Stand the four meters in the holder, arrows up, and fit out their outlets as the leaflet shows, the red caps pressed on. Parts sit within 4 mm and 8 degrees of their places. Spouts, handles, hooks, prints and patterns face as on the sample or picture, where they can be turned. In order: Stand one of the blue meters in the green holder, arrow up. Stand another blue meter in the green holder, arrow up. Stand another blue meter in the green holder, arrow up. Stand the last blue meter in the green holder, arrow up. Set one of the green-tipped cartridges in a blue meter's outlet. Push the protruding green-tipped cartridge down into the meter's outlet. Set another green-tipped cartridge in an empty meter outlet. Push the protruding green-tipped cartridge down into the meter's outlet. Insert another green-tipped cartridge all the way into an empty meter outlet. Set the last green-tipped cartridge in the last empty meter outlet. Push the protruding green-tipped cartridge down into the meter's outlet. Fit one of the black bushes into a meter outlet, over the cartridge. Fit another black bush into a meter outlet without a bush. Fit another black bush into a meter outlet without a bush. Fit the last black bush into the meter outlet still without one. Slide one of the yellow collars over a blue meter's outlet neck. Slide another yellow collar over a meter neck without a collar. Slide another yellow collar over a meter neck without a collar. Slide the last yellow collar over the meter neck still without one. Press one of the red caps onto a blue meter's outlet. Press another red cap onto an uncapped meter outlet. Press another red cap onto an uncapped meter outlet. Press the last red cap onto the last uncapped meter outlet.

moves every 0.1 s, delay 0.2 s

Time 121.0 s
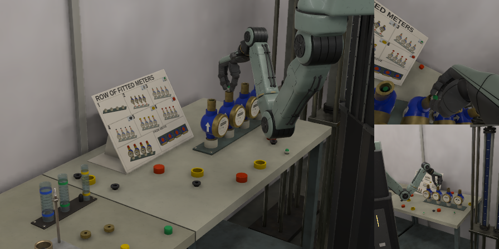C521 R544681810501600508443494582010t520540648i531568650m508570650r486552567e581688727

R500504500
R500504500
hold
R500504500
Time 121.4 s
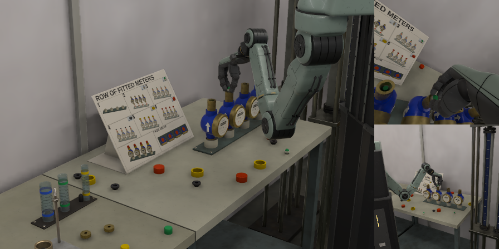C521 R544682810501600508443494582010t520540648i531568650m508570650r486552567e582688726

hold
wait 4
R500503500t500504499i500498499m500498499
R500502500t501500500i500499500m500499500
R500501500t500499500i500501500m500501500
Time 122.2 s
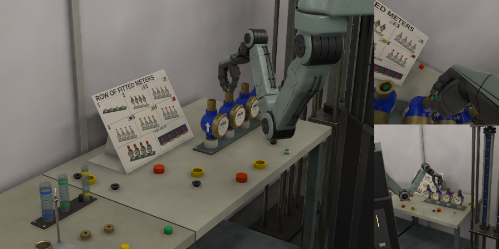C521 R544682810501600508443494582010t520539648i531567650m508570650r486552567e582689726

R500500500
R500499500t500499500i500502500m500501500
R500498500m500502500
R500498500t500496500i500505500m500506500r500500501
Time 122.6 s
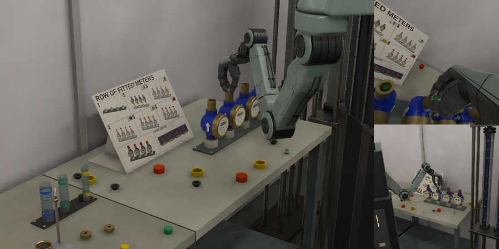C521 R544682810501600508443494582013t520538648i531569650m508571650r486552567e582688727

R500497500t500495500i500508500m500506500r500498505
R500493499t500497500r500499506
R500488499r500499506
R500487500t500501500r501499506
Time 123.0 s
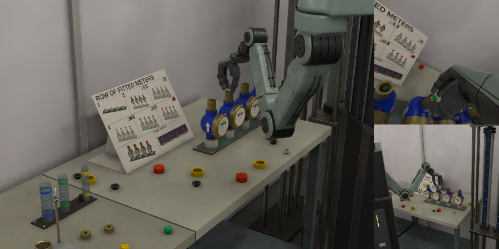C521 R544681810501600508443494582024t520533648i531575650m508577650r486551571e581688727

R500489500r501498505
R500494500r500498504
hold
Rr500500501
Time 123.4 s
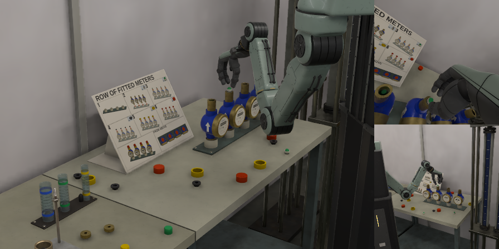C521 R544676810501600508443494582025t520534648i531578650m508578650r487549578e581686730

hold
Rt500501500i500501500
Rt518508500i501513502m501506502r500500502
Rt546527491i503547497m501534506r500499519
Rt558548473i503573482m500572496r496530556
Rt541563455i502572467m498584478r492592555
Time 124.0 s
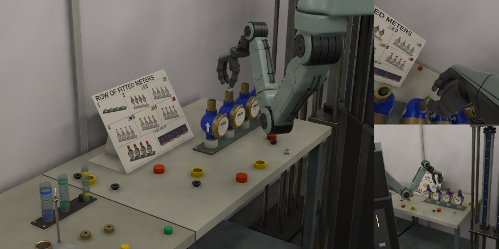C521 R544676810501600508443494582027t531538649i532587651m508582652r487548581e581686730

Rt503565448i500540475m497567466r492616518
Rt486543466i500517486r496586482
Rt489518484i500507493m499507494r499534479
Rt496501501i496492508m499488510r500510490
